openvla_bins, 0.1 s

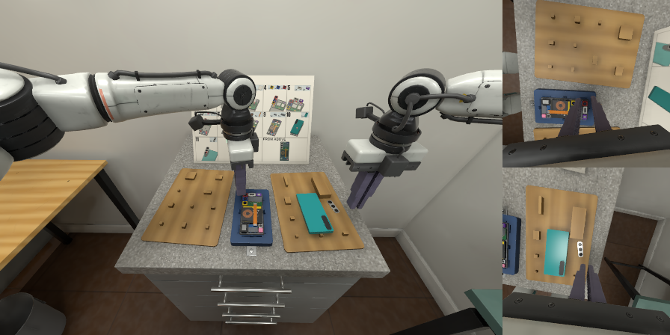R 256 85 441, 0 78 63, 100 -2 3, 6. L -30 53 501, 0 76 65, -18 -64 75, 23. Base. Head 0 40. Camera 418, 0 -76 -64

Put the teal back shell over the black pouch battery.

118 128 128 127 128 128 75 106 127 128 128 102 106 47 128 128 128 128 128
